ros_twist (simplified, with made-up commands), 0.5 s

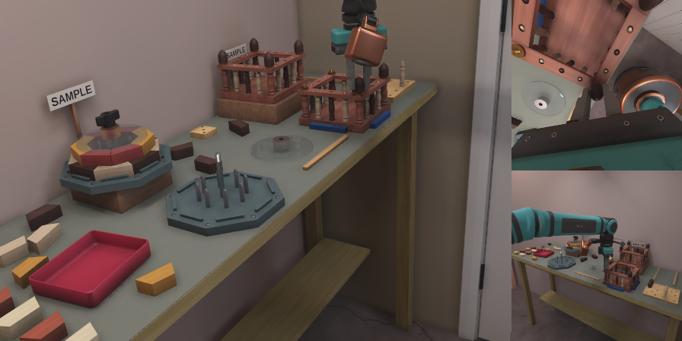R 689 33 974, 1 1 -100, -54 -84 -1, 23. Camera -127 950 1324, 73 -55 -41, -63 -77 -9

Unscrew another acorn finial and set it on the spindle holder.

twist: {linear: {x: 0.000, y: 0.001, z: 0.011}, angular: {x: -0.01, y: 0.01, z: 0.45}}
gripper: {position: 0.000}
